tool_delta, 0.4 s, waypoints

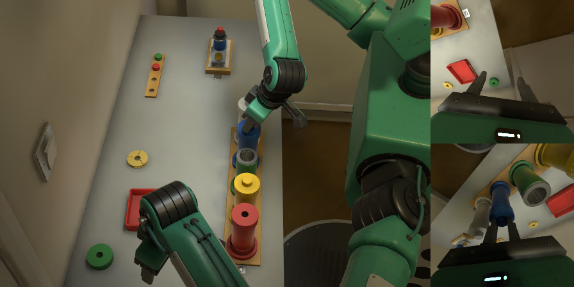R 92 921 850, -29 94 20, -56 0 -83, 22. L -99 874 454, -15 99 8, -48 0 -88, 71. Camera 1085, 1 76 65, 100 -1 0

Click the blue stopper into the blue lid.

R500500501500500500513 L500500500
